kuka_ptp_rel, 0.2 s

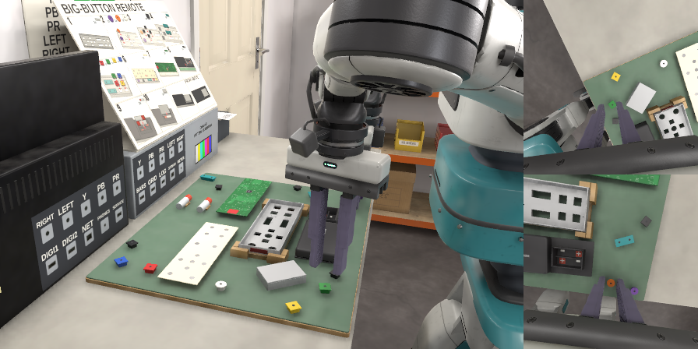R joints 94 42 -103 140 -96 81 -80, 272 -140 877, 0 0 -100, -4 -100 0, 25. L joints 117 50 -117 139 97 -74 157, 292 184 916, 0 0 -100, 96 -29 -1, 25. Torso joints 347. Base. Camera 257 773 1267, 21 -91 -36, -97 -24 3

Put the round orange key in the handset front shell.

R: GRIP(13.7)
